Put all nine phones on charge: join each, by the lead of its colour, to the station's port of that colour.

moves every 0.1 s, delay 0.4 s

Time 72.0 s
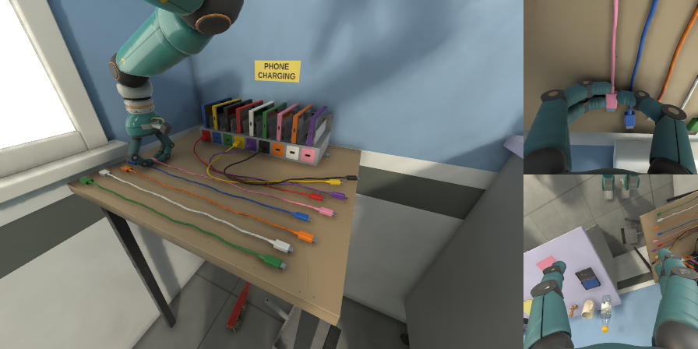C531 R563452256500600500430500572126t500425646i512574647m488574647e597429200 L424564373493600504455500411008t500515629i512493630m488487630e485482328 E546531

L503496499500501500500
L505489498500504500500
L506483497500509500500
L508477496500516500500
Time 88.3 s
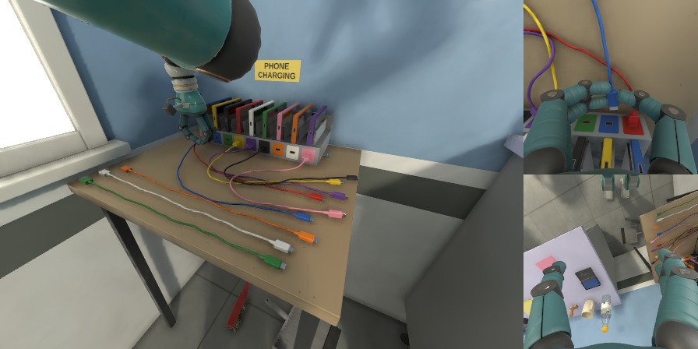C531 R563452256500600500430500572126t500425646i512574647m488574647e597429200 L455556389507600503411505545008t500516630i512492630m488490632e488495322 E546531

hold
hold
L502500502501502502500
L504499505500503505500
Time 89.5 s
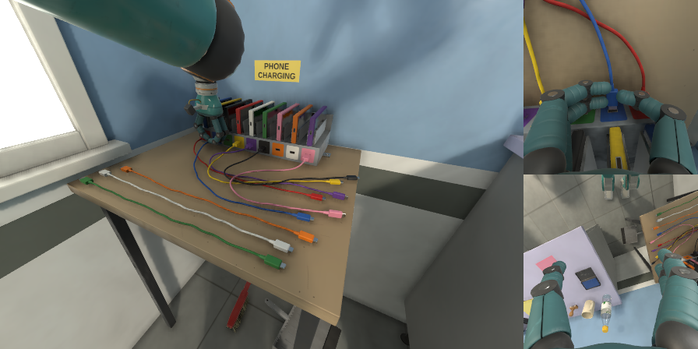C531 R563452256500600500430500572126t500425646i512574647m488574647e597429200 L459558398493600503415492552008t500516630i512492630m488489632e484496324 E546531

L504501506502500499500
L504500506
hold
hold
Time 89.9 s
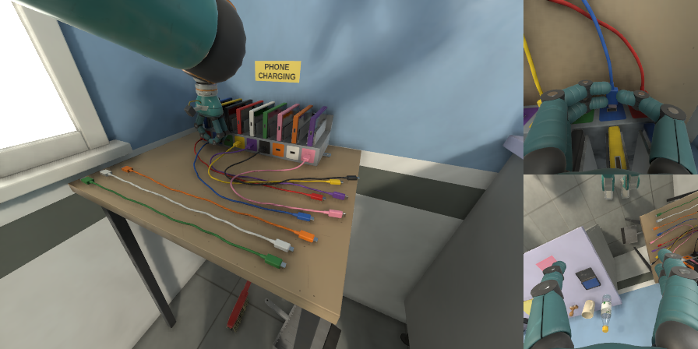C531 R563452256500600500430500572126t500425646i512574647m488574647e597429200 L460558399494600506415492552008t500516630i512493630m488489632e485496324 E546531

L504500505500501500500
L503500503499501500500
L502499501498500501500
L502498499497500501500
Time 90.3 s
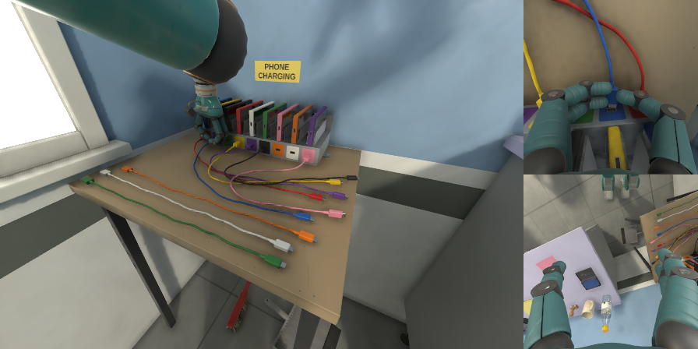C531 R563452256500600500430500572126t500425646i512574647m488574647e597429200 L459558399494600507415492551007t500516630i512493629m488489632e485496324 E546531

L502498500t500486491i500504498m500515491
L502498502t500489493i500499502
L502499504502500499500i500497503
L503500504503500498500t500490494m500519488
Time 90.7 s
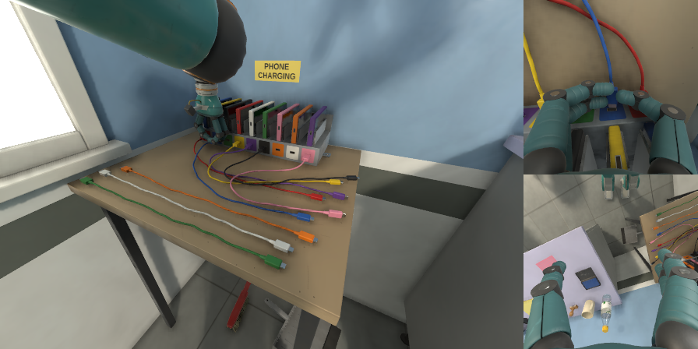C531 R563452256500600500430500572126t500425646i512574647m488574647e597429200 L460558398493600504415492552004t500514630i512498626m488488633e485496324 E546531

L503501504503500498500t500490494i500498503m500520486
L503501504t500489494i500500503m500522485
hold
Lm500523484
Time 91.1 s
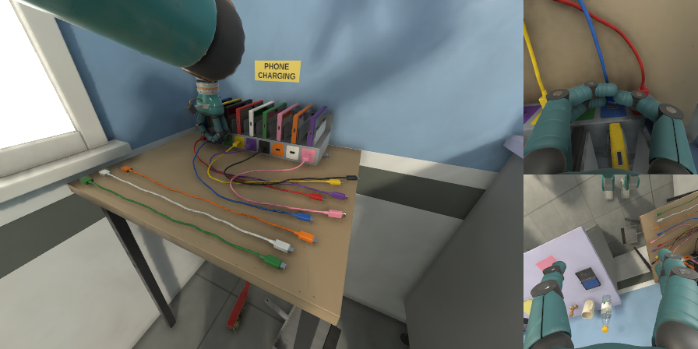C531 R563452256500600500430500572126t500425646i512574647m488574647e597429200 L460557399494600505415492552002t500512628i512499626m488487635e485496324 E546531

hold
hold
L502500503i500498503m500523483
L502500501500501500500
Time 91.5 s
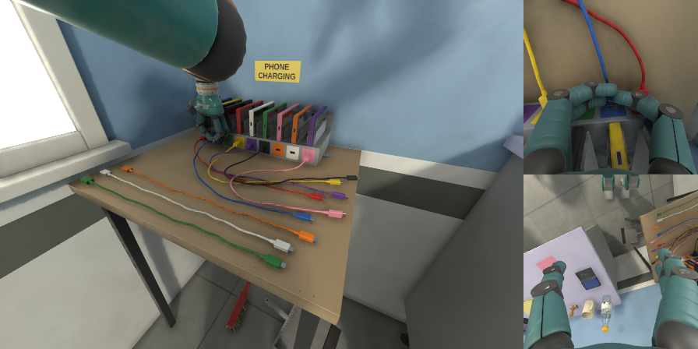C531 R563452256500600500430500572126t500425646i512574647m488574647e597429200 L460557399494600506415492552002t500512629i512500626m488487635e485496324 E546531

L500500499498500501500
L499500498497500501500
L499501499i500497504m500524482
L501501502501500500500t500491495i500497503m500522482
L502501504502500499500
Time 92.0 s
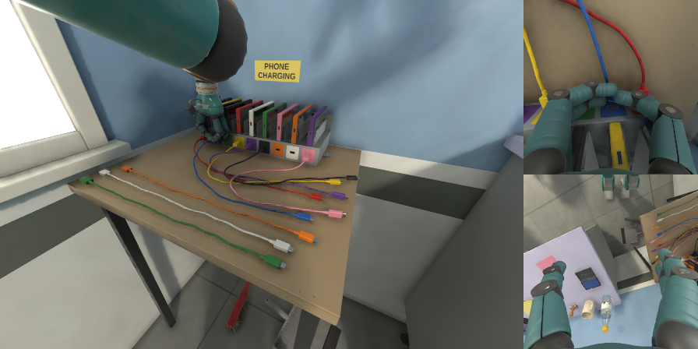C531 R563452256500600500430500572126t500425646i512574647m488574647e597429200 L460557399494600505415492552002t500512629i512500627m488487635e485496324 E546531

L502500505503500498500t500490495m500523482
L502501505t500489494i500499502m500524480
L502501505502500499500
Li500498502m500523481
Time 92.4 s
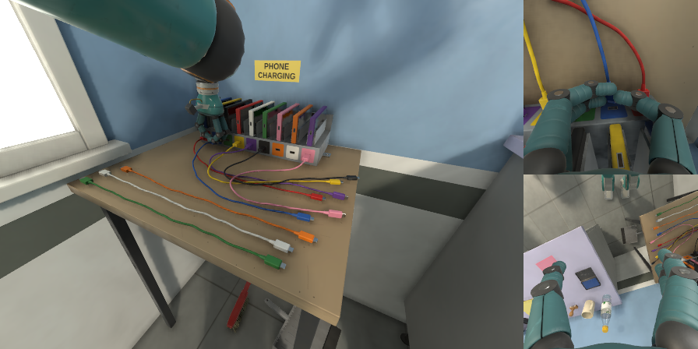C531 R563452256500600500430500572126t500425646i512574647m488574647e597429200 L460558398493600504415492552002t500512629i512499628m488487635e484496324 E546531

hold
hold
L503501507501501496500t500490495i500498503m500524480e497493505
L504501508501501493500
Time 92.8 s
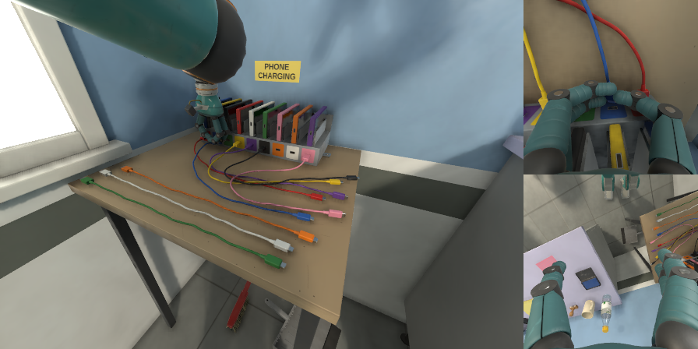C531 R563452256500600500430500572126t500425646i512574647m488574647e597429200 L460558399495600506415492552002t500512629i512499628m488487635e485496324 E546531

L504501508501500495500t500489493i500504497m500520488
L501502502500500499500t500492495i500508494m500506499
L500501500503500505500t500493496i500508495m500505500
L501501501504500508500
L501501501502500505500t500493497
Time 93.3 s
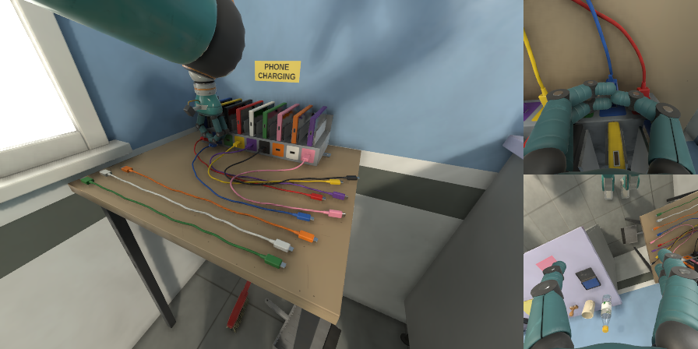C531 R563452256500600500430500572126t500425646i512574647m488574647e597429200 L461558400500600508415496552000t500506626i512497630m488500626e484494325 E546531

Lt500493496m500505498
Lt500492496
Li500506496
Lt500493495
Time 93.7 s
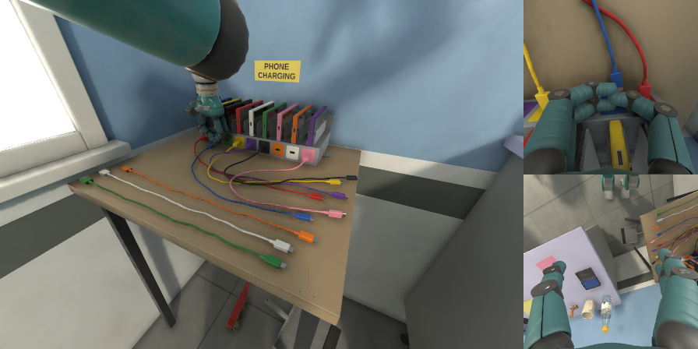C531 R563452256500600500430500572126t500425646i512574647m488574647e597429200 L461558401495599511415490552000t500505626i512500628m488500627e486496323 E546531

Li500505497m500504498
Lt500494496
Lt500495496i500504497m500503498
Lt500499498i500501498m500501500
Lt500502501i500498500m500497502
L500500499499500500500t500504502i500497501m500495503
L499500497498500500500
L497499495496500500500
L496499493495499501500t500498498i500502499m500502499
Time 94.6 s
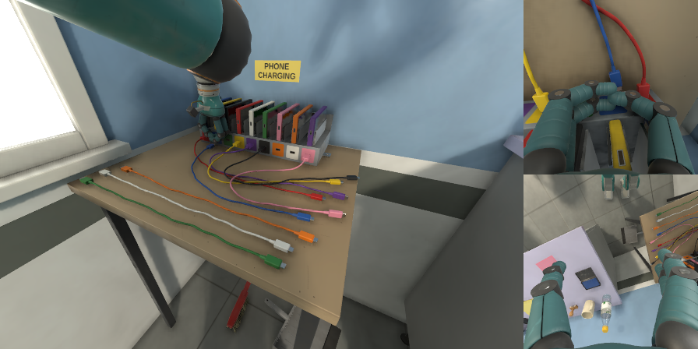C531 R563452256500600500430500572126t500425646i512574647m488574647e597429200 L461558401494599511415489552000t500505627i512499629m488500627e487496323 E546531

L497499493496499501500t500493495i500506496m500506496
L498499495497500500500t500489493i500509495m500509494
L498500498498500500500t500491495i500507496m500507496
L499500499t500497499i500503499m500503499
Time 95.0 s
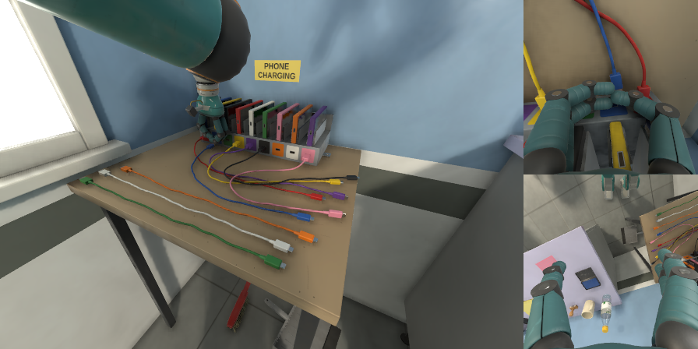C531 R563452256500600500430500572126t500425646i512574647m488574647e597429200 L460558399494599508415491552000t500509628i512496630m488495630e486496323 E546531

Lt500502501i500499501m500500501
Lt500504503i500497502m500497502
Lt500503502
L499497498t500505501i500495501m500495501
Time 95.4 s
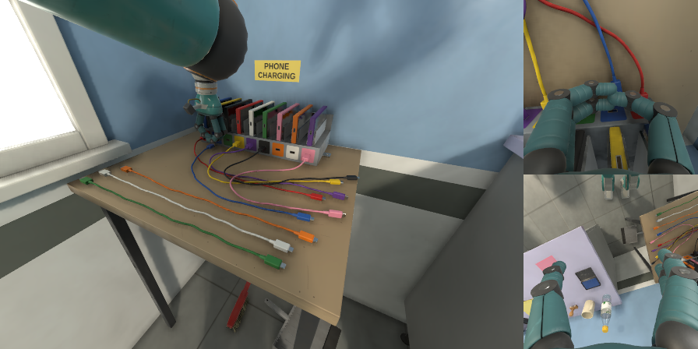C531 R563452256500600500430500572126t500425646i512574647m488574647e597429200 L459558397493600503415492552000t500504626i512499628m488499628e485495324 E546531

L497493495t500511502i500487502m500487502
L495487490t500517502i500480501m500480501
L493482486t500516502i500481500m500481500
L494483487
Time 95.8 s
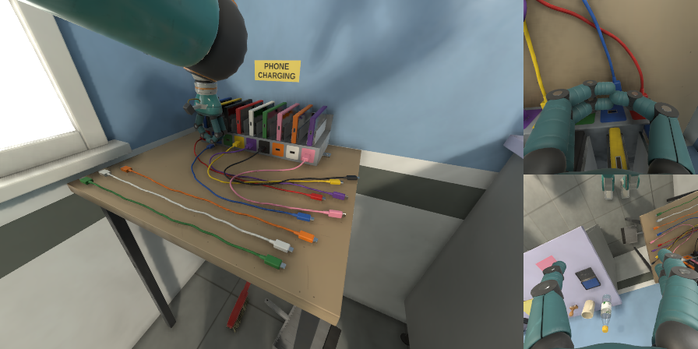C531 R563452256500600500430500572126t500425646i512574647m488574647e597429200 L459557397493600503415492552000t500508628i512497630m488497630e485495324 E546531

L496489491
L497494495t500501500i500498500m500499500
Lt500499499
Lt500499499
